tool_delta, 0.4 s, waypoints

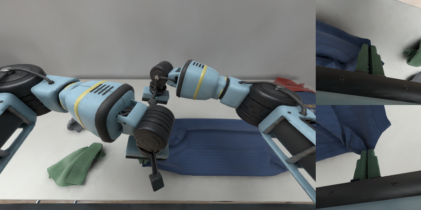R -32 403 359, -23 97 -1, -97 -23 0, 2. L -50 397 124, -22 98 0, -98 -22 0, 4. Base. Head 0 46. Camera 1315, 0 72 70, 100 0 0

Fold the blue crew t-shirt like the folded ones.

R500506457488500500498 L501507452488500500496 B500500500 E500500
